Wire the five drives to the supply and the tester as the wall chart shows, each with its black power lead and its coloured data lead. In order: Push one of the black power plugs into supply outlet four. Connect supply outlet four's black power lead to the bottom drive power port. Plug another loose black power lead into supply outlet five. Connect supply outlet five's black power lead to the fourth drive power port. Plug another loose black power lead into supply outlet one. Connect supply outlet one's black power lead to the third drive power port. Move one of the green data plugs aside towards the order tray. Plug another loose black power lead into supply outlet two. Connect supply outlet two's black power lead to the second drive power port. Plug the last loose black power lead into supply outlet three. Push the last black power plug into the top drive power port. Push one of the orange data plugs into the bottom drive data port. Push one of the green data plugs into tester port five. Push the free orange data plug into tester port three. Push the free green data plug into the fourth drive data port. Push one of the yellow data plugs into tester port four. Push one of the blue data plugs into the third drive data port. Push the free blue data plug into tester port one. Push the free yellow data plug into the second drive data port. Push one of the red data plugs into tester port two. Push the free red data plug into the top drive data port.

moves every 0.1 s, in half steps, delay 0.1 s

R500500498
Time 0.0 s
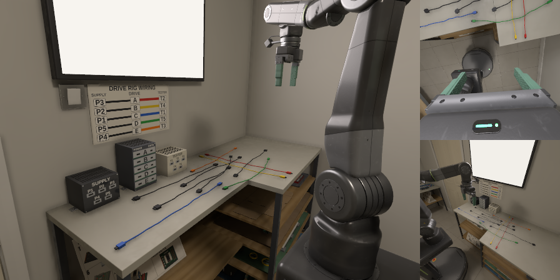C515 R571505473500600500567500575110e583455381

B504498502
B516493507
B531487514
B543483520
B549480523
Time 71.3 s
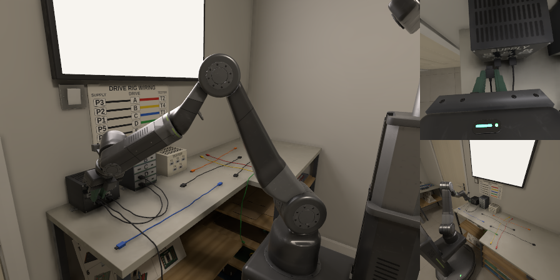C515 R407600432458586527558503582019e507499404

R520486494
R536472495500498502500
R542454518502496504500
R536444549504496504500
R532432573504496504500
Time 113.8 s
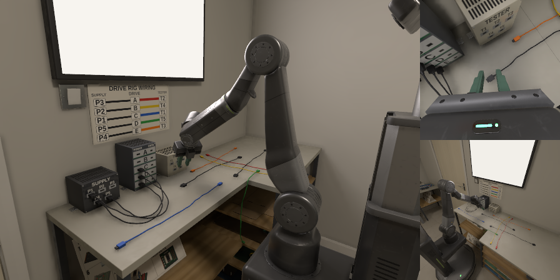C515 R476593496477587545589501545027e540485421

R613514548500540498500
R613514550500538500500
R613514550502538500500
R613514550502540498500
R611512551500540498500
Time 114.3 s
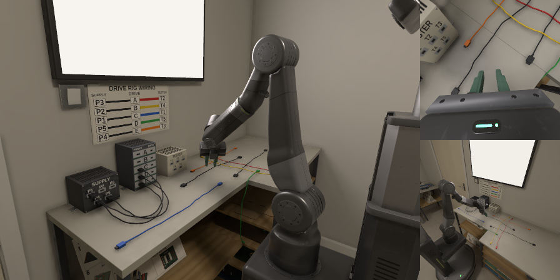C515 R506597509495587550600501510027e547484424

R611514551500540500500
R613514550502540500500
R613514548502538498500
R611512549500538498500
R609512551500540498500
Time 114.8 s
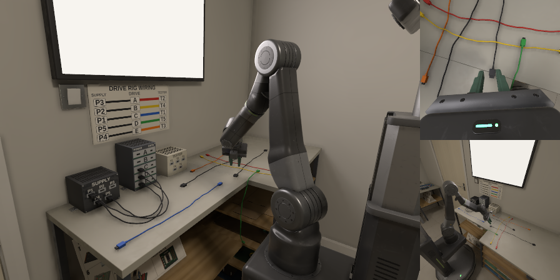C515 R537601522513587548596501473027e550485433

R607514549500538498500
R594516544502532498500
R580516537502528498500
R555516529500518500500
R532516519500510500500
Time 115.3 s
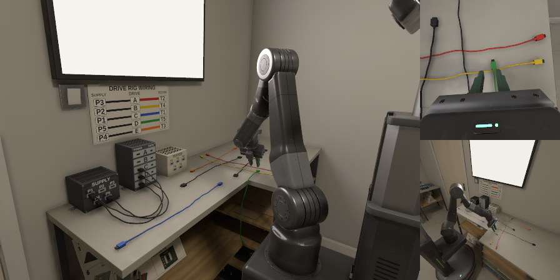C515 R562605534527587542584500445027e554489445

R515512511
R506510503
hold
R500502500
hold
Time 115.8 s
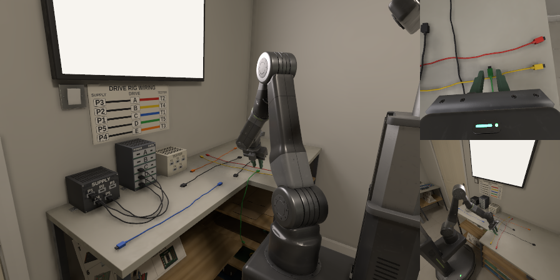C515 R565608536528587541582500443027e555491450

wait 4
R498498496
hold
hold
hold
R500510496500492500493
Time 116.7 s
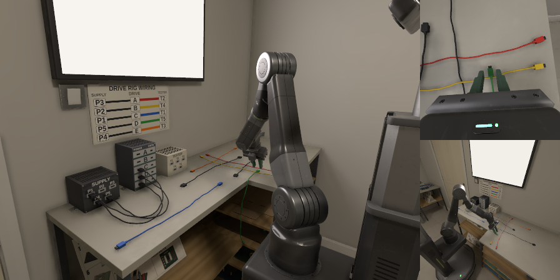C515 R565608536528587541582500443027e554491450

R499520494500486500500
R502524498500488500500
R502522500
R502516502
R500508502
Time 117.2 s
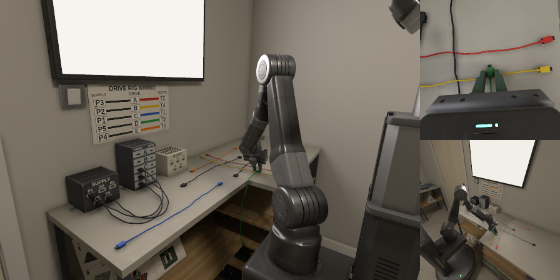C515 R565614536525587543586500450020e555492453

R500506500
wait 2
R502506502500500500490
R502506504500500500490
R502506504500500502490
R502504504
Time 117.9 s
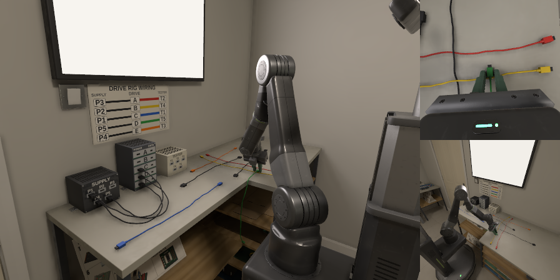C515 R565614536526587543586499450020e555493454

R500502504502500500493
R500498504502500500493
R500490502500500500493
R500480502
R500472498
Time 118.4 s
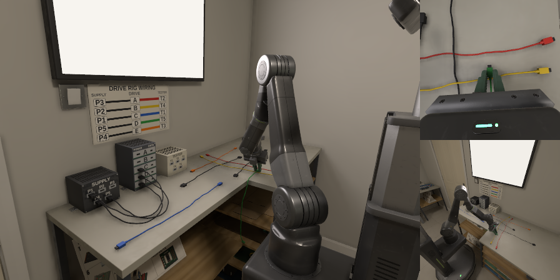C515 R566613537525587543586500450013e555492454

R500474496
hold
R500494498
hold
hold
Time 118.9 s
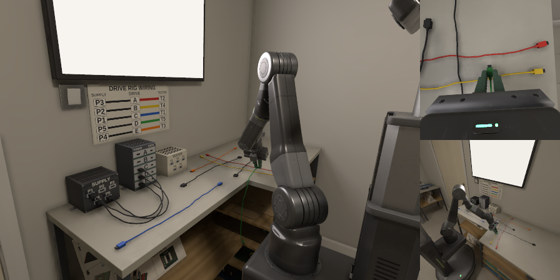C515 R566609537526587543586499450013e555491450

R511480511502498500500
R526458524504498500500
R539438535506498497500
R546426542506498495500
R550420546506498495500
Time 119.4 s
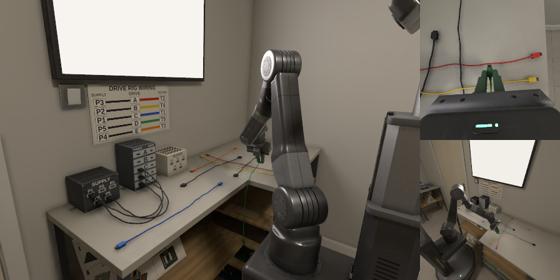C515 R570601541525585545587500451013e558489448

R550420546506498497500
R550420546508496497500
R550420548508496495500
R550420546508498495500
R550422546506498495500
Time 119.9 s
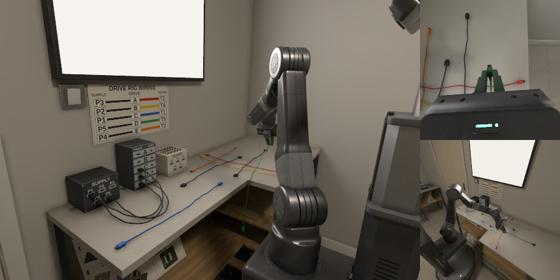C515 R584580554526582551589500454013e563488444

R550420546506498495500
R550420548508498497500
R548422546508496497500
R546424542506496497500
R541432539506498497500
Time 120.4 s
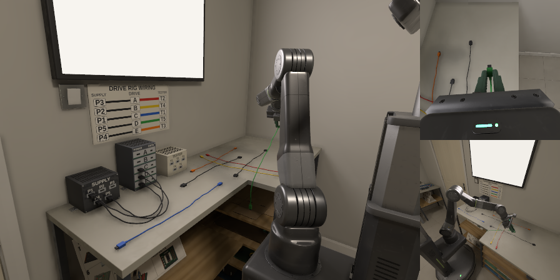C515 R598559567527578556590500456013e567489447

R539438537506498497500
R535446533506498497500
R533454529
R530462527504500498500
R532466527504500498500
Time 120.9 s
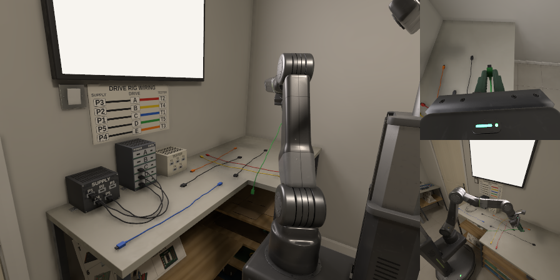C515 R609543577527576559591500458013e571491453

R535472529504500498500
R537476533
R541488539502502498500
R548496542
R548522542502504500500
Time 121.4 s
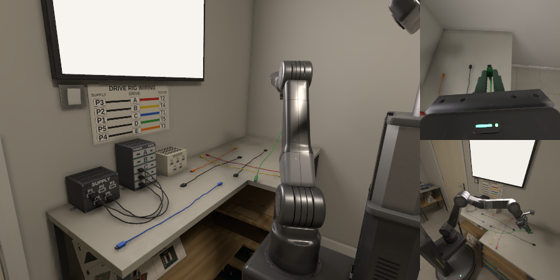C515 R619537586529574561590500457013e575497463

R545540538500506500500
R541554533498508500500
R534560527498508502500
R526560520498506502500
R519558514498506500500
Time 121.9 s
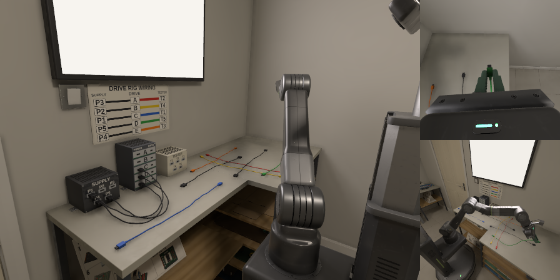C515 R630548597532575558588500452013e580507476

R517558513498506500500
R519566514496506502500
R521570514496506502500
R521572514496508502500
R521572514496508502500
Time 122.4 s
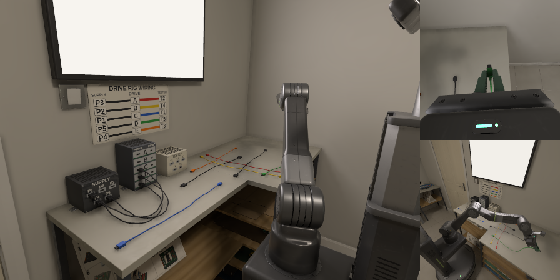C515 R636566601534577554585500447013e583515483

R521574514496508504500
R521576514494508505500
R519574512494506505500
R517576513494506505500
R515576511494508505500
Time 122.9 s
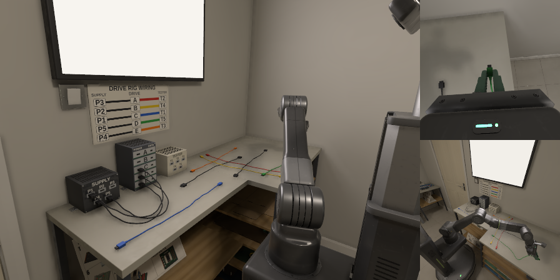C515 R642587606534581548581500441013e587528493

R513578509492508505500
R510576505491508507500
R508568501493506507500
R504558500494504505500
R502538498
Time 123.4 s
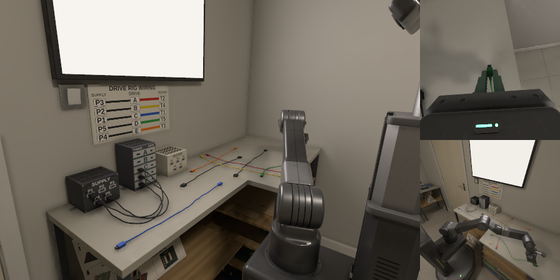C515 R645608608533586540577500436013e590544501

R500524498
hold
hold
R500498498
hold
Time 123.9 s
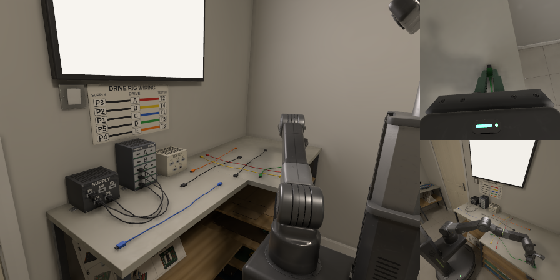C515 R646614608533587538576500435013e590547502

hold
R500498498500500500516
hold
hold
hold
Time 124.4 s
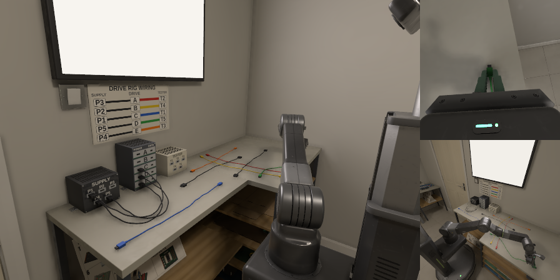C515 R646614609532587538576500435013e591547503

hold
hold
R495490492500498500500
R484472481500494500500
R472462472500486500500
